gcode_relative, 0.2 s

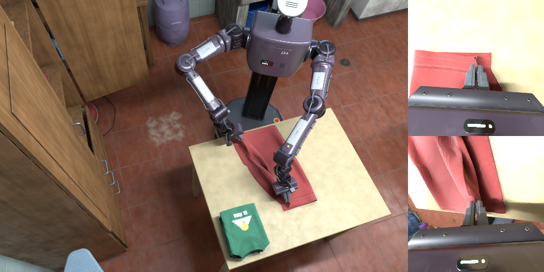R 444 -89 846, -16 52 -84, 27 -79 -54, 3. L 724 203 822, 38 36 -86, 46 -87 -16, 3. Base. Camera 1326 -159 2505, -46 -7 -89, -21 98 3

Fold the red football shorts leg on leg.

T1 G91 G1 X2.9 Y-6.1 Z-16.6 A1.3 B1.5 C-0.4 S5.7
T2 G91 G1 X1.2 Y-0.8 Z-5.2 A0.8 B-0.1 C0.5 S5.2
